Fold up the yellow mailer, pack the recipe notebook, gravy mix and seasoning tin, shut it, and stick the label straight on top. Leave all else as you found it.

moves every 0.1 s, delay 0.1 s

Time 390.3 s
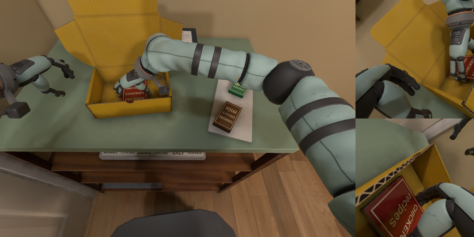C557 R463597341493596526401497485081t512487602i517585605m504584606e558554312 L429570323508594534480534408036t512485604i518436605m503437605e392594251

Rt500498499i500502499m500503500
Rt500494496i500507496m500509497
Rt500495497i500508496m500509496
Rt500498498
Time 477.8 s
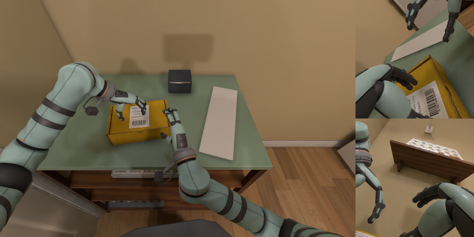C550 R490594329448539576516417553072t513497604i518582605m504582605e576620257 L456598343501600500413501451069t513501604i518419605m503420605e399585276

R517488499 L468478493500479500500t500502500
R516488499 L470480493500480500500
R512491499 L478485494500484500500
R508494499 L486490496500490501500
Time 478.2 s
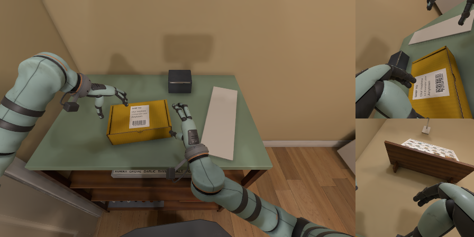C550 R497590329448539576515417554075t513496604i518583605m504583605e581619258 L444591340501600501430501429074t513504604i518417606m504417605e391581271

L494495498
R502498500
L501499499500500500500
hold
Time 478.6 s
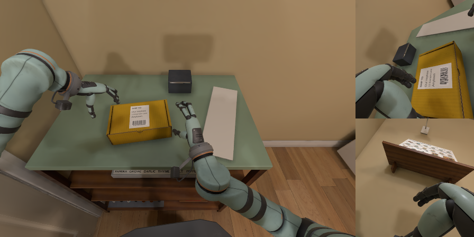C550 R499589330448539576516417553075t513496604i518583605m504583605e582619258 L440588339500600501436501423074t513504604i518417606m504417605e388579270

L500498499
hold
R500499498
hold
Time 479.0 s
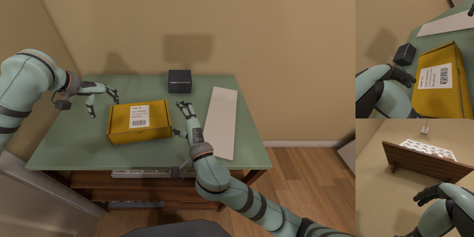C550 R499589330448539576516417553075t513496604i518583605m504583605e582619258 L440588339500600501436501423074t513504604i518417606m504417605e388579270

hold
hold
hold
hold
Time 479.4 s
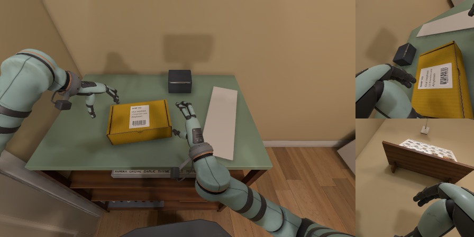C550 R499589329448539576516417553075t513496604i518583605m504583605e582619257 L440588339500600501436501423074t513504604i518417606m504417605e388579270

hold
hold
hold
hold
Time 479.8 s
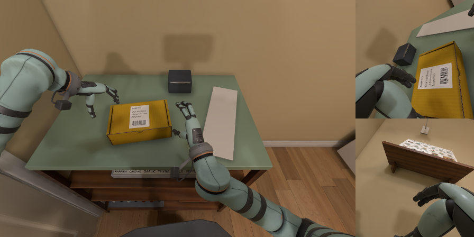C550 R499589329448539576516417553075t513496604i518583605m504583605e582619257 L440588339500600501436501423074t513504604i518417606m504417605e388579270

done
